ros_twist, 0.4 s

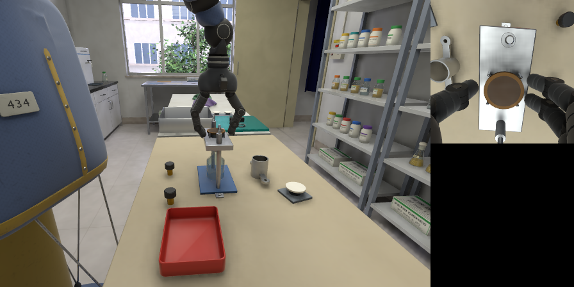R 486 253 172, 0 0 -100, -94 -34 0, 66, tips 0 -45 176, 15 43 178, -15 44 178. Base. Camera 626 -398 368, -20 92 -34, 97 22 2

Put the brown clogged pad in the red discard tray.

twist: {linear: {x: 0.000, y: 0.000, z: 0.000}, angular: {x: 0.00, y: 0.00, z: 0.00}}
gripper: {position: 0.055}
thumb: {thumb_x: 0.000, thumb_y: 0.016, thumb_z: 0.000}
index: {index_x: 0.000, index_y: -0.013, index_z: 0.000}
middle: {middle_x: 0.000, middle_y: -0.017, middle_z: 0.000}
cmd_vel: {linear: {x: 0.000, y: 0.000}, angular: {z: 0.000}}
